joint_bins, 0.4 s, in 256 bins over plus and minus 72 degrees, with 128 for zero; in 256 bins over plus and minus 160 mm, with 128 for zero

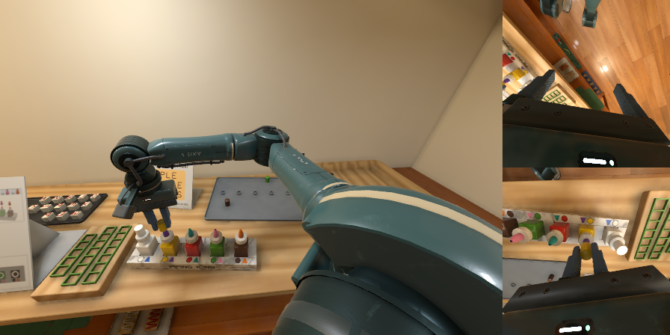R joints 89 35 -84 98 -90 95 -86, 469 -131 151, 0 0 -100, 51 86 0, 20. L joints 116 48 -86 126 -62 98 -99, 316 156 280, 0 0 -100, 0 100 0, 110. Torso joints 382. Base. Head -48 31. Camera 89 -67 512, 57 -63 -52, -74 -67 0

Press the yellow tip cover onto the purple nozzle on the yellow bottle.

126 128 127 128 126 126 128 0 128 128 128 128 128 128 128 255 128 128 128 128 128 128
